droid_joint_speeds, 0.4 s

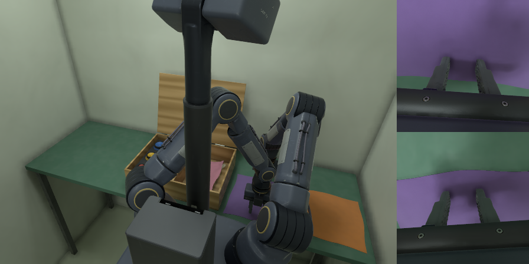R joints -13 55 -9 92 -21 38 26, 507 -127 18, 1 0 -100, -1 -100 0, 38. L joints -52 64 -6 99 -15 32 63, 325 -125 18, 0 0 -100, 0 -100 0, 38. Torso joints 512. Base. Camera -417 -138 846, 79 28 -54, 33 -94 0

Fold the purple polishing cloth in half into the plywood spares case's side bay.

[0.00, 0.01, 0.00, 0.00, 0.00, -0.01, 0.00, 0.66, 0.00, 0.01, 0.00, 0.00, 0.00, -0.01, 0.00, 0.66, 0.000, 0.000, 0.000, 0.000]
